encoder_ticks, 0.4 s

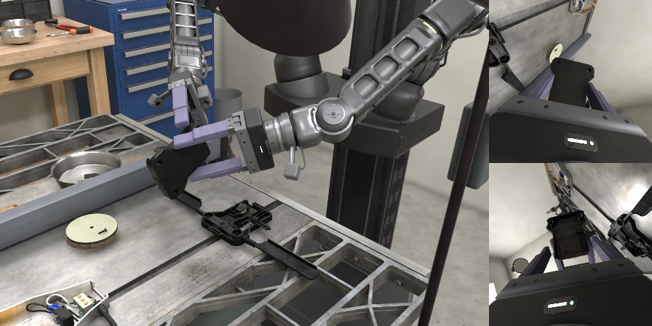R joints 24 53 48 97 108 5 116, 686 96 171, 58 76 -29, -41 -4 -91, 96. L joints 31 38 27 97 82 28 149, 715 124 156, 70 -65 -28, 40 4 91, 76. Torso joints 554. Camera 1210 740 567, -63 -61 -47, -70 71 2
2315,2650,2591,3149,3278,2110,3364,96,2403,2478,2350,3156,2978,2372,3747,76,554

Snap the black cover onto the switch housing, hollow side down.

2471,2706,2776,3209,3326,1982,3218,96,2403,2477,2350,3157,2979,2371,3749,66,553
